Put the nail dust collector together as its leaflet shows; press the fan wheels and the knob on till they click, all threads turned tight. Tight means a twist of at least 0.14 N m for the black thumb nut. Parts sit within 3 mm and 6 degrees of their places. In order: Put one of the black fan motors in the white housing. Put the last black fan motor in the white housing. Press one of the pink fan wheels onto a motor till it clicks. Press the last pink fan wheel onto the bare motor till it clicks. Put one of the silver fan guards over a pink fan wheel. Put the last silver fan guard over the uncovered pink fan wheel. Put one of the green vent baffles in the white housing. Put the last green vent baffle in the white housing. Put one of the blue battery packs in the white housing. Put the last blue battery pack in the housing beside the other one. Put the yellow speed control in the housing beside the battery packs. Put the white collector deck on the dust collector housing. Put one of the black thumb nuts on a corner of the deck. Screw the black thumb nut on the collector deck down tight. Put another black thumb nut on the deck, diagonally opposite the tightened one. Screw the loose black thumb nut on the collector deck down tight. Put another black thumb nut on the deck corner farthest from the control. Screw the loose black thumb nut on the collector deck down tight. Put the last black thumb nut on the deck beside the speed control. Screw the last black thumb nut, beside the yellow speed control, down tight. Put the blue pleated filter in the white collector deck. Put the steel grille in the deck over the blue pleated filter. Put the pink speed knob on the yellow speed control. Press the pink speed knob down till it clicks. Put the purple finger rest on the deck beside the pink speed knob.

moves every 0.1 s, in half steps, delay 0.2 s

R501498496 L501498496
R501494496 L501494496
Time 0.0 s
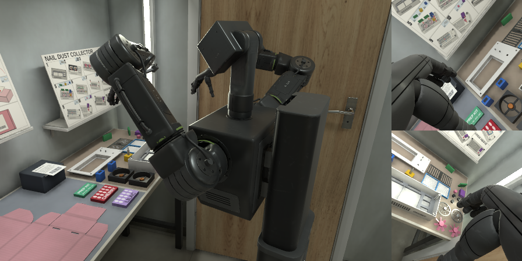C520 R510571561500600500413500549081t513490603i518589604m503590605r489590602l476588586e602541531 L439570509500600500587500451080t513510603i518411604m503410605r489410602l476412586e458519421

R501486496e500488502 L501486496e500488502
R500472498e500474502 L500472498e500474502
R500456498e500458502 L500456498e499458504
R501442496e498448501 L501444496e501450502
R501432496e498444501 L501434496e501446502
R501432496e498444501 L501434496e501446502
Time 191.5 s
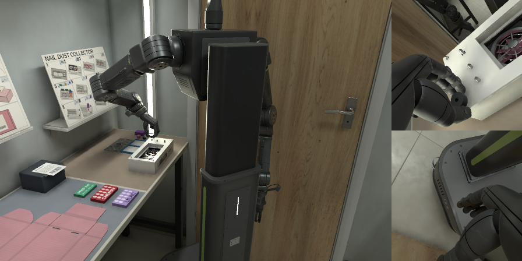C520 R587717551529582549458557429081t513490603i518589604m503590605r489590602l476588586e582596567 L447636595499600499400499498019t512476605i519444605m505444606r492464547l482465543e409561532

L502498499502366499500i500501500m500499499e473494417
L505496497503368497500m500501499e494524416
L507496498505370497500i499502499
L506496501505368497500i499502500
L501494504506364500500
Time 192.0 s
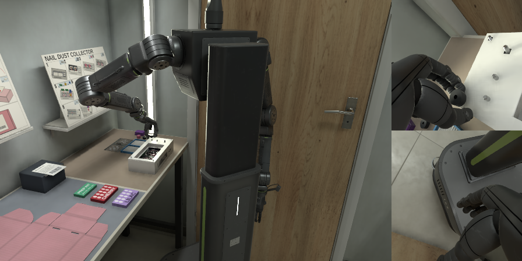C520 R588717551529582549458557429081t513490603i518589604m503590605r489590602l476588586e582596567 L447636594499600498443497418023t513478605i519444605m505441605r492464547l482465543e405563515

L499494506506362501500m500503500
L497494503506360501500
L498494501505364503500
L498496500505398503500i500501499m499500500
Lm500499500
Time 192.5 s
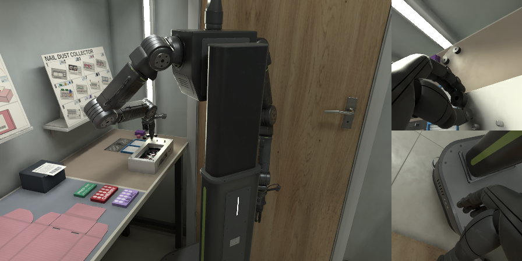C520 R588717551529582549458557429081t513490603i518589604m503590605r489590602l476588586e582596568 L448636595501600499533498406022t513478605i519444605m505443605r492464547l482465543e420582506

L499498498m500499500
hold
L499498498
L499498498500498500500
L500498498
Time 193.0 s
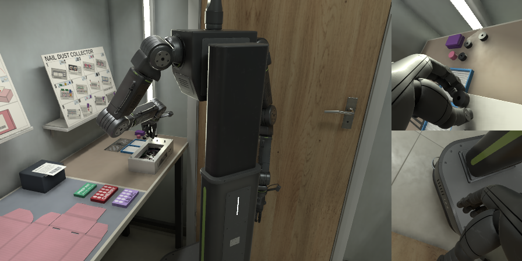C520 R588717551529582549458557429081t513490603i518589604m503590605r489590602l476588586e582596568 L447636595500600500556500417022t513478605i519445604m505442605r492464547l482465543e426587507

hold
hold
L500498500500502500500t500493500i501497501m500505500r500502509l501503507
L501496502500506500500
Lm500505500
L500496500500508500500t500499499m500505500
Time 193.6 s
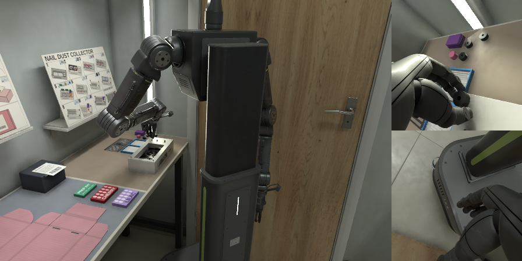C520 R588717551529582549458557429081t513490603i518589604m503590605r489590602l476588586e582596568 L447635595500600500555500417018t513475605i520442605m505446605r492466553l482467548e426587507

L500498500500508500500t500496499i500501500m500501500
L500498498500514500500t501490497i500504499m500502498r500500499l500499500
L500498498500546500500t501485496i499506499m500504498r500500497l500500498
L500498498500586500500t502483494i499506498m500506497e430442491
L500498500500616498500t501485495i499504499l501500498
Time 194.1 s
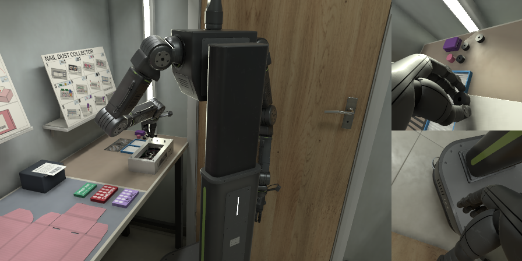C520 R588717551529582549458557429081t513490603i518589604m503590605r489590602l476588586e582597568 L447635595500600500546500411014t513473605i520445605m505447605r492466555l482467549e424585506

L500498500500628498500m500507497r500500498l501499498
L500498498501630496500r500500498
L500498498501630496500r500500498l500500498
L498498500500628498500
L496496501500624498500t503487496r500500498l500500498
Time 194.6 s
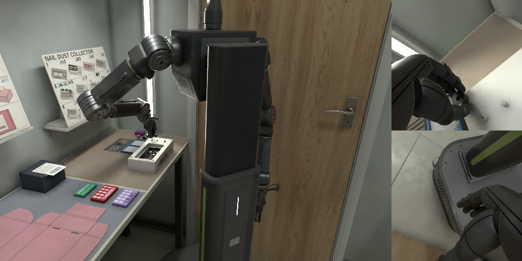C520 R587717551529582549458557429081t513490603i518589604m503590605r489590602l476588586e582596567 L447636595499600499460499408013t511472604i519445605m505446605r492466551l483467546e407567511

L498496500500626498500
L500496500501630496500
L502496499501632494500t500488496i500506498r500499498l500499499
L504496499501634494500e543504599
L505496497501634496500e545486615
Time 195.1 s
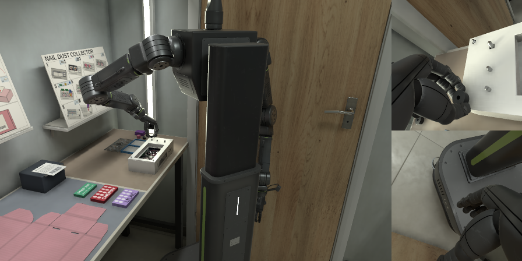C520 R588717551529582549458557429081t513490603i518589604m503590605r489590602l476588586e582596567 L446636595498600499406498466013t513471604i520444605m505446605r492466549l482467544e405561524

L505496497500628500500e546462621
L502496499498594500500i499504499r499499499l500499499
L500496498498554501500
hold
L499496496i499502500m500506498r500499499
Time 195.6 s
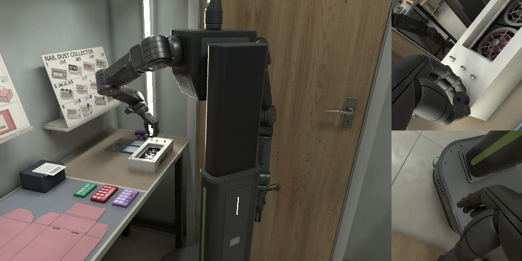C520 R588717551529582549458557429081t513490603i518589604m503590605r489590602l476588586e582596567 L447635595501600500414501550013t512473605i520446604m505447605r491465547l482465543e415557546

Lt502485495i499503499
Lr500499500
L500498498500500500500t502486496m499507497
hold
hold
hold
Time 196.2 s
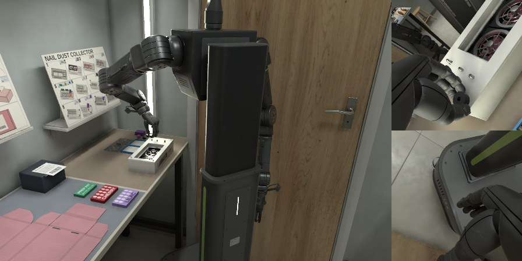C520 R588717551529582549458557429081t513490603i518589604m503590605r489590602l476588586e582596567 L447635596501600499415501553013t512472605i520445604m505447605r491464547l482465543e415557548

L500498498500500500500
hold
hold
hold
L501498496502496500500t501490497m501506498
L501498494501486502500t500497499i500501500m500502499e487488493
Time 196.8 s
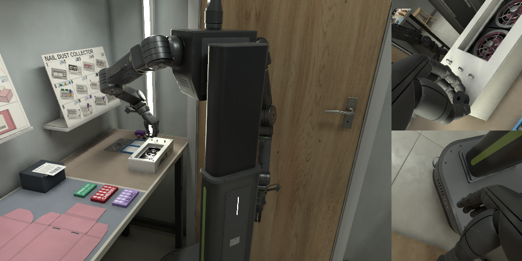C520 R588717551529582549458557429081t513490603i518589604m503590605r489590602l476588586e582596567 L447635596501600499416502554013t513472605i520445604m504447605r491464547l482465543e416557548

L501498494501452502500t500501500i500499500m500499500
L501498494501412502500t500501500i500498500
L501498494502382500500t501501500i500497500m500498500
L499498496502370499500t501501500i500497500m500497500e446492404
L499498496500366498500t502502500i500497500m500496500
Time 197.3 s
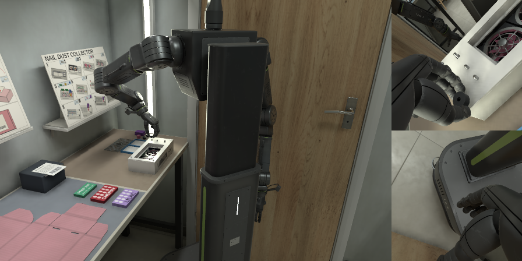C520 R588717551529582549458557429081t513490603i518589604m503590605r489590602l476588586e582596567 L447635595499600500401499517018t511475605i520443604m504445605r491464547l482465543e409556539

L499498498502366499500i500499500
L502498499502374499500i500502500
L507494498503388497500t500503500m500501500r500502502l500501503e482500442
L511494499503394495500m500501500r500502503
L511494499505390497500i500502501
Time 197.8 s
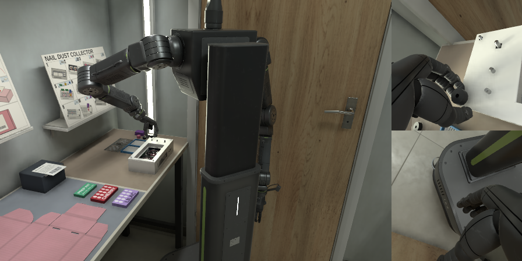C520 R587717551529582549458557429081t513490603i518589604m503590605r489590602l476588586e582596567 L446636595498600498427497432023t513477605i520442605m504442605r491464547l482465543e401552525

L504496501506378500500
L497494503506368501500r500500502l500500501
L495494505506364501500
L495496503505362503500l500500501
L498496501503376503500i500499500m501500500r500500502l500500501e579584505
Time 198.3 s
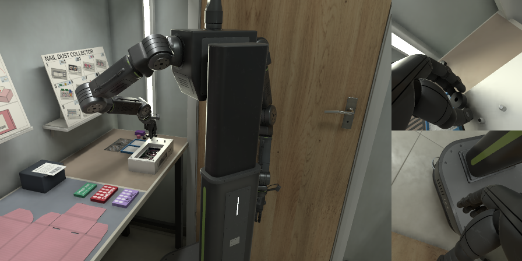C520 R588717551529582549458557429081t513490603i518589604m503590605r489590602l476588586e582596567 L448635595501600498502498400023t513479605i520444606m504442606r491466551l481466546e409570511

L500496500503414503500r500501502l500500501
L500498498r500501503l500500501
Lr500500502l500500501
L501500496500494502500r500500502l501501503
L500498498500498502500
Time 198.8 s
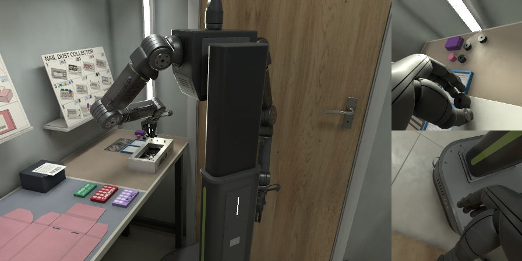C520 R588717551529582549458557429081t513490603i518589604m503590605r489590602l476588586e582596567 L447635595501600500556500417024t513479605i520443606m505442605r492467554l481466547e419581511

Ll501500501
Lt500497500i500502500m500502500l500500501
L500500498500502500500t500493500i500506500m500506500
L500500498500504500500
L500500498500506500500t500493500i500506500m500506500
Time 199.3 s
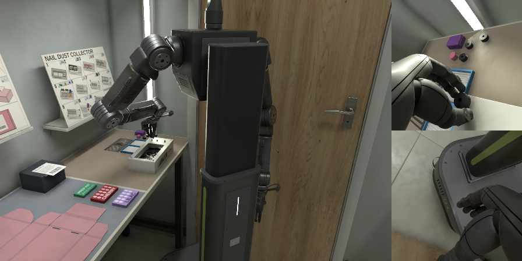C520 R588717551529582549458557429081t513490603i518589604m503590605r489590602l476588586e582596567 L447635595500600500556500417019t513477605i520445606m505444606r492467555l482467550e420581512

L500500498500508500500t500496499i500502499m500502499
L500500498500508500500t500491497i499504498m500504498r500500499l501500499
L500500498500508500500t501485495i499506498m500506497r500500497l501500498
L500500498500536500500t501484495i499508498m499507497
L500500498500574500500l501500498
